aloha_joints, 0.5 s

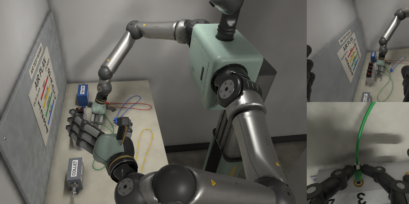R joints 79 41 -117 88 -37 -16 40, 600 -229 930, 32 11 -94, -6 99 10, 8, tips 0 -14 145, 23 77 145, 0 12 146, -23 77 146. L joints 27 79 2 93 -60 62 130, 511 359 1484, 28 -96 -10, -91 -23 -34, 126, tips 0 76 145, 23 -74 147, 0 -74 147, -23 -74 147. Torso joints 938. Base. Camera 472 839 1939, -15 -76 -63, -99 15 5
[0.474, 1.381, 0.041, 1.625, -1.039, 1.089, 2.271, 1.00, 0.000, 0.076, 0.145, 0.023, -0.074, 0.147, 0.000, -0.074, 0.147, -0.023, -0.074, 0.147, 1.375, 0.713, -2.035, 1.528, -0.647, -0.276, 0.701, 0.07, 0.000, -0.014, 0.145, 0.023, 0.077, 0.145, 0.000, 0.012, 0.146, -0.023, 0.077, 0.146, 0.938, 0.000, 0.000, 0.000]

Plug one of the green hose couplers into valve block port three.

[0.478, 1.382, 0.036, 1.624, -1.036, 1.089, 2.271, 1.00, 0.000, 0.076, 0.145, 0.023, -0.074, 0.147, 0.000, -0.074, 0.147, -0.023, -0.074, 0.147, 1.375, 0.700, -2.030, 1.501, -0.652, -0.261, 0.696, 0.00, 0.000, -0.007, 0.142, 0.023, 0.077, 0.146, 0.000, 0.003, 0.143, -0.023, 0.077, 0.146, 0.938, 0.000, 0.000, 0.000]
